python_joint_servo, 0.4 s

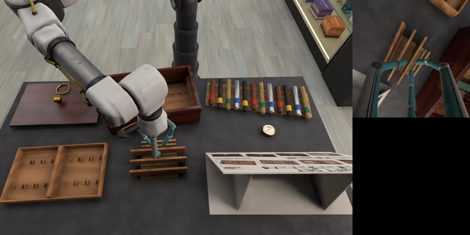R joints 60 71 -68 85 -99 82 42, 499 -450 914, 0 0 -100, -87 49 0, 28, tips 0 -21 199, 18 10 199, -18 10 199. Torso joints 437. Base. Camera 775 -543 1541, -45 27 -85, 54 84 -2
arm.servo_j([1.051, 1.239, -1.184, 1.484, -1.729, 1.440, 0.732])
arm.gripper.move(0.028)
arm.move_thumb(0.000, -0.021, 0.199)
arm.move_index(0.018, 0.010, 0.199)
arm.move_middle(-0.018, 0.010, 0.199)
torso.move(0.437)
base.move(0.000, 0.000, 0.000)

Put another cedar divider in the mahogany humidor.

arm.servo_j([1.036, 1.236, -1.188, 1.478, -1.733, 1.419, 0.731])
arm.move_thumb(0.000, -0.019, 0.199)
arm.move_index(0.017, 0.010, 0.199)
arm.move_middle(-0.017, 0.010, 0.199)
